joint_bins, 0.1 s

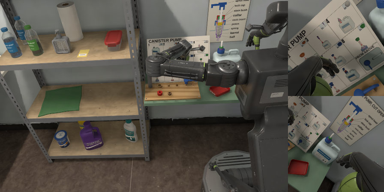R joints 126 15 -80 131 -84 98 -64, 281 3 1077, 0 0 -100, 100 0 0, 96, tips 15 -12 123, 21 106 124, 4 106 125, -13 107 122, -28 104 102. L joints 98 75 -106 117 61 -54 49, 476 320 886, 0 0 -100, -100 8 0, 55, tips 15 -12 124, 24 -82 125, 6 -82 126, -10 -40 66, -21 -39 60. Torso joints 360. Base. Camera -793 560 1742, 76 3 -65, -4 -100 -9

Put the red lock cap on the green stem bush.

128 128 128 128 128 128 128 255 128 128 128 128 128 128 128 128 128 128 128 128 128 128 128 125 140 127 128 130 135 116 147 128 128 128 128 128 128 128 128 128 128 128 128 128 128 128 128 128 128 128
